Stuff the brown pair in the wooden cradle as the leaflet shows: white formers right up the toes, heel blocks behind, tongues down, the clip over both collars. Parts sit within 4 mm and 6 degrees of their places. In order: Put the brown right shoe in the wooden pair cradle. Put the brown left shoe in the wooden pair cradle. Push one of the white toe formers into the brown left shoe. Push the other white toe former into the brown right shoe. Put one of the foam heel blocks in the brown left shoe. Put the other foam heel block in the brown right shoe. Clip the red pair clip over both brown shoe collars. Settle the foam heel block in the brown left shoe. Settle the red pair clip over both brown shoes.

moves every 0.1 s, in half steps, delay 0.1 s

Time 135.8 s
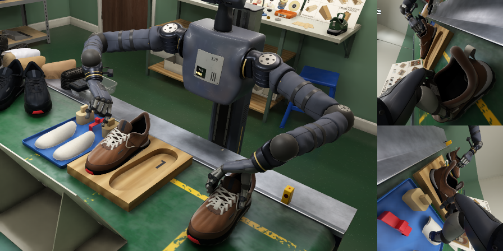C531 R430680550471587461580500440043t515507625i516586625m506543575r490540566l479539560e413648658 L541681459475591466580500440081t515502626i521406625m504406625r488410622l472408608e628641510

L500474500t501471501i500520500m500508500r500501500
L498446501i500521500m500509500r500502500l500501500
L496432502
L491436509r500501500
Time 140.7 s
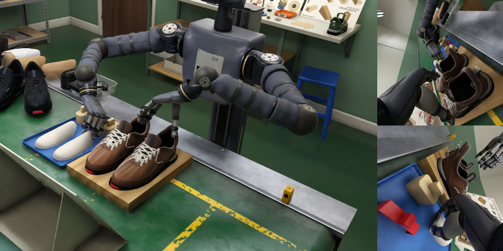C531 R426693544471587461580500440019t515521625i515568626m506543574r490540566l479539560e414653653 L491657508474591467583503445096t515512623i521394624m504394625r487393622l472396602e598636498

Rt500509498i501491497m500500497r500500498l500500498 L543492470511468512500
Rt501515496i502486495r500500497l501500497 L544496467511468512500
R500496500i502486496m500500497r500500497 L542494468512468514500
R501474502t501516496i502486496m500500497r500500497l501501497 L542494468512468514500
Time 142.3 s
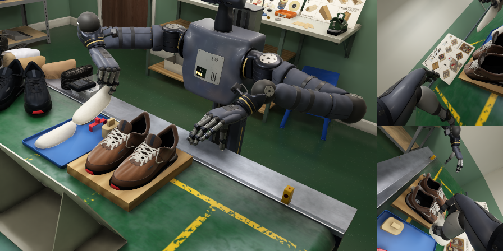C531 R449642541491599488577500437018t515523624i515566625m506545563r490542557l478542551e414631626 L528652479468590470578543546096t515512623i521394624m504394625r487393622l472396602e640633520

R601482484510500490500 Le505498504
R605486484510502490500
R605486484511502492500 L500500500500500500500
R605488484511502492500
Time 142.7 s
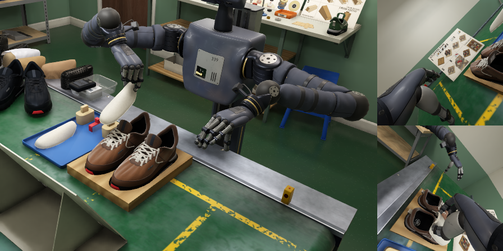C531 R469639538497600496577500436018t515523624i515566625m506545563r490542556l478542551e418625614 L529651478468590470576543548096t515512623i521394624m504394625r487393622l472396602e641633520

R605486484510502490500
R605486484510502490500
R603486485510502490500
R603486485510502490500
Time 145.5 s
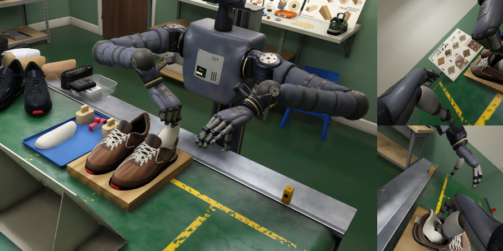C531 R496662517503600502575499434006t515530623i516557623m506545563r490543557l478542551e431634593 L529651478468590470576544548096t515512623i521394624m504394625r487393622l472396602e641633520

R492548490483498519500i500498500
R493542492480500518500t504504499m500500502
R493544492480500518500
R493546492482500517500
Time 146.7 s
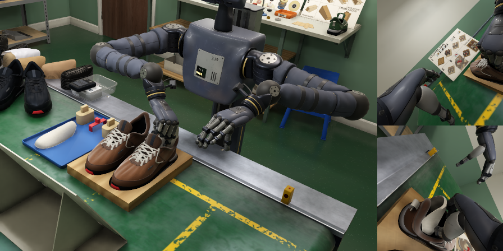C531 R491674512479595475575499434016t509523624i515564625m506544567r490542559l479541554e429637596 L529651478468590470576544548096t515512623i521394624m504394625r487393622l472396602e641633520

R500502500505500497500t502504499i501497499m500500501r500500501l500500501
R499480498509500495500t500499500i500501500
R498460496509500495500t500497500i500502500
R499446498507500496500t500495500i500505500e504464491
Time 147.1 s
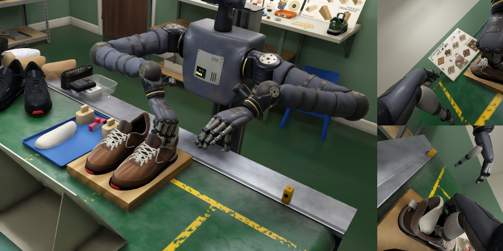C531 R491670511481596480575501434017t509523624i515565625m507544567r490542560l478541554e430635595 L529652478468590470576543548096t515512623i521394624m504394625r487393622l472396602e641633520

R504448503510500492500t503488500i500515500m500500502r500500502l501499502
R507452505515500490500t504484500i499520500m500501503l501498503
R512456509523500488500t505489500i500516500m500500505l500499504
R514460513528500485500m500500505r500500502l500499502
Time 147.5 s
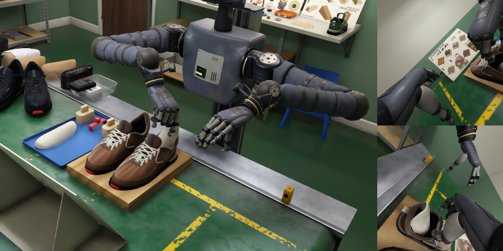C531 R492659513488599491575503434041t513508624i515584625m507544571r490542562l479539557e432629593 L529651478468590470576543548096t515512623i521394624m504394625r487393622l472396602e641633520

R519462517530500484500r500500502l500500502
R519462517529500482500r500500502
R519462517529498482500t501500501r500500502
R516464516528498485500
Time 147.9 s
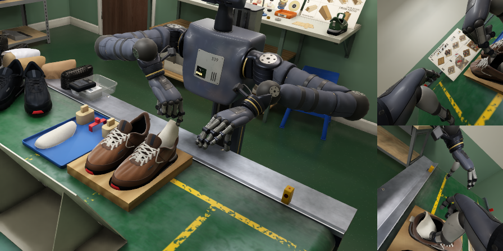C531 R497651517501599512576507436043t515507624i515586625m506544574r490542564l479539559e436626588 L529651478468590470576543548096t515512623i521394624m504394625r487393622l472396602e641633520

R511478512518500490500r500499501
Rr500499501
hold
hold
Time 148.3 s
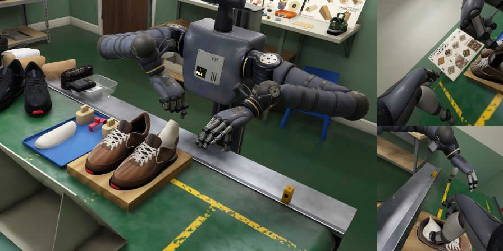C531 R498648519506598520577509436043t515507625i515586625m506544574r490541566l479539559e438625587 L529651478468590470576543548096t515512623i521394624m504394625r487393622l472396602e641633520

hold
hold
R502526504501496502500t500503500i500494501
R502548508502492504500
R502552508502492504500t500503500i500495500e496522502
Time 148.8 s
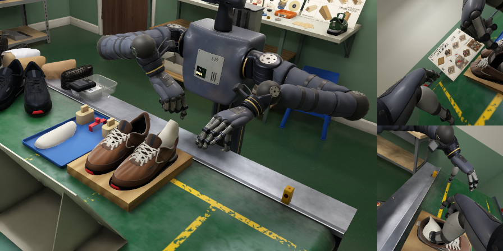C531 R499652520504598521578510438040t515508625i515583626m506544574r490540566l479539559e438628587 L529651478468590470576543548096t515512623i521394624m504394625r487393622l472396602e641633520

R502546508501494502500t500503500i500495500e495516503
R502540508501496502500t500503500i500495500
R502532508t500503500i500495500
Rt500504500i500494500
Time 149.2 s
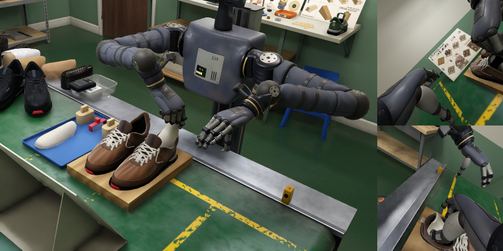C531 R499661521502598522580512441033t515512625i515576626m506544574r490540566l479539559e436632588 L529651478468590470576544548096t515512623i521394624m504394625r487393622l472396602e641632521

Rt500504500i500494500
R500500500t500504500i500494500
Rt500505500i500494500
Rt500505500i500494500
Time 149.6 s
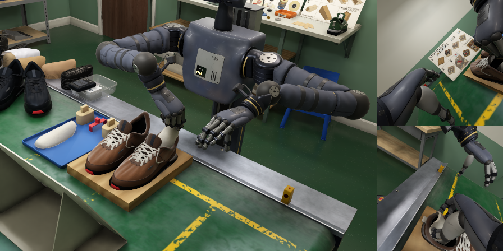C531 R499662521502598522580512441026t515516625i515570626m507544574r490540566l479539559e436632588 L529651478468590470576543548096t515512623i521394624m504394625r487393622l472396602e641632521

Rt500505500i500494500
Rt500501500i500498500
Rt500506499i500493498
Rt501512498i502488496m500500497r500500497l501501498
Rt501516497i502485495
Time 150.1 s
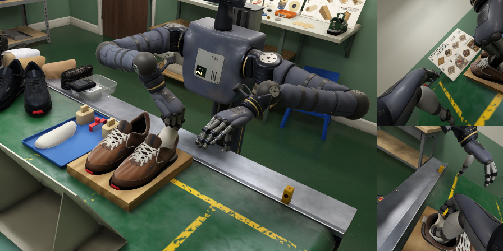C531 R499662521502598522580512441021t515519625i515565626m507544574r490540566l479539559e436632588 L529651478468590470576543548096t515512623i521394624m504394625r487393622l472396602e641632521

Rm500500497r500500497l501500497
R499500503499500498500t501517497i502485496m500500497r500500497l500500498
R494492506487504493500m500500497l500500498
R489486508478508489500m500500497r500500497l500500498
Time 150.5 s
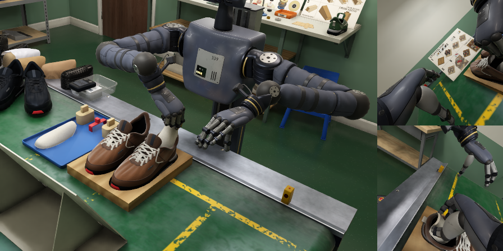C531 R499662522503598520580510441019t515520625i515564625m507544570r490540562l479539556e435633590 L529651478468590470576543548096t515512623i521394624m504394625r487393622l472396602e641632521

R490488508482506492500
Rm500500497r500501497l500501498
hold
Rm500500497r500501497l500501498
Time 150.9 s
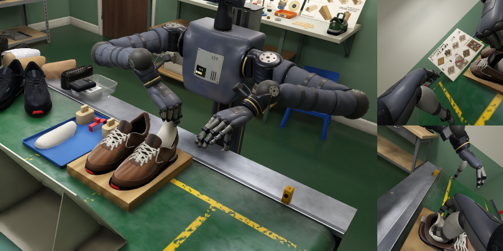C531 R498661522508599510578500437019t515521625i515564626m507544566r490541559l479540554e431635594 L529651478468590470576543548096t515512623i521394624m504394625r487393622l472396602e641632521

hold
Rm500501497r499501498l500501498
R499498503
hold
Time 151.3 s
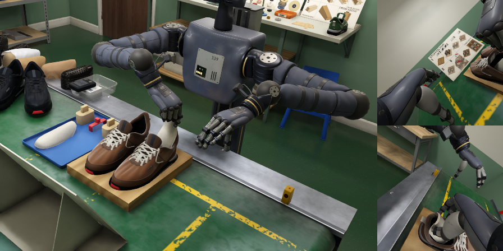C531 R498661522508599510578500437019t515521625i515564626m507545563r490542556l478541551e431635594 L529651478468590470576543548096t515512623i521394624m504394625r487393622l472396602e641632521

hold
hold
R498500501
hold
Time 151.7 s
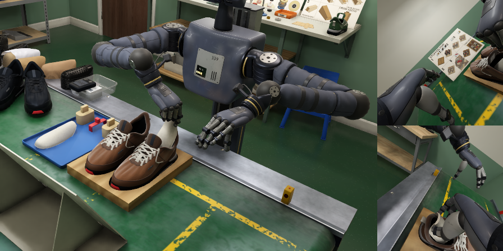C531 R498660522508599510578500437019t515521625i515564626m507545562r490542556l478542551e431635594 L529651478468590470576543548096t515512623i521394624m504394625r487393622l472396602e641632521

R498502496498500501500
R498508488493502504500
R495516482488502507500
R492522481487502509500
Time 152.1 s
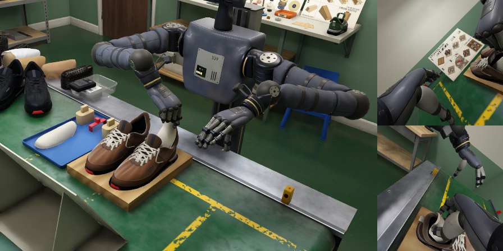C531 R497662520505600505578499437019t515521625i515564626m507545562r490542556l478542551e431635594 L529651478468590470576543548096t515512623i521394624m504394625r487393622l472396602e641632521

R490524482484502513500
R492526486481502515500
R493528488479502516500
R492530489479502516500
